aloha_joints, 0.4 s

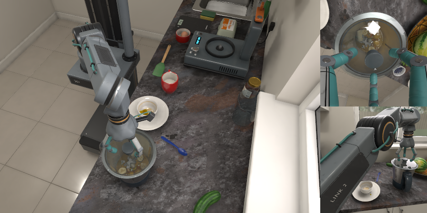R joints -42 50 35 -35 107 0, 550 446 234, 9 8 -99, 99 13 10, 72, tips 0 -45 147, 37 22 146, -37 21 146. Torso joints 539. Camera 828 656 916, -55 -19 -81, -33 94 0
[-0.738, 0.870, 0.606, -0.602, 1.875, 0.008, 0.50, 0.000, -0.045, 0.147, 0.037, 0.022, 0.146, -0.037, 0.021, 0.146, 0.539]

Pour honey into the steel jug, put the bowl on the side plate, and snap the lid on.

[-0.738, 0.657, 0.806, -0.556, 1.780, 0.053, 0.50, 0.000, -0.044, 0.147, 0.038, 0.022, 0.146, -0.038, 0.022, 0.146, 0.539]
